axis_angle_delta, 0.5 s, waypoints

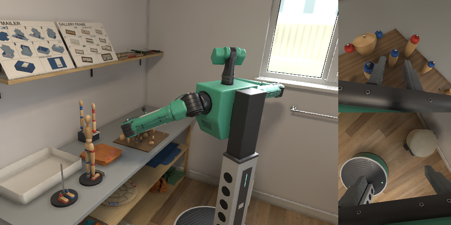R 419 -458 279, 0 0 -100, 0 -100 0, 110. L 726 153 116, 78 -25 -57, -30 -96 1, 33. Base. Camera -912 1170 927, 74 -58 -34, -60 -80 6

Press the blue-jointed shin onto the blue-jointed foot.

right position: 0.1 0.0 -0.1; rotation: -0.48 0.88 0.01 0.1
left position: 4.3 -1.4 -3.6; rotation: 0.97 -0.09 0.24 0.1
base: 0.0 0.0 0.0
